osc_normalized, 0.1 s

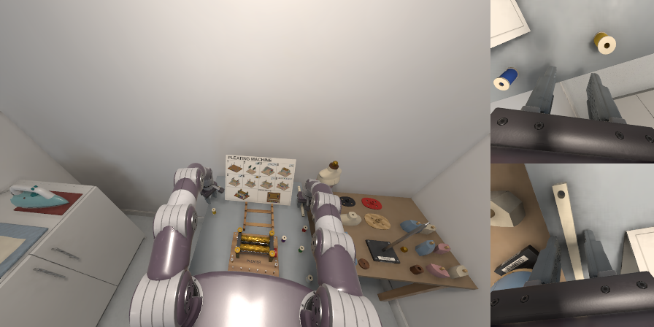R 615 -291 20, 9 0 -100, 0 100 0, 34. L 574 269 70, 0 -1 -100, -87 50 0, 43. Base. Camera 27 8 917, 72 7 -69, 10 -100 0

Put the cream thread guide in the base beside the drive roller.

[-0.001, 0.004, -0.002, 0.000, 0.000, 0.000, 1.00, 0.000, 0.000, 0.000, 0.000, 0.000, 0.000, 0.08, 0.000, 0.000, 0.000]
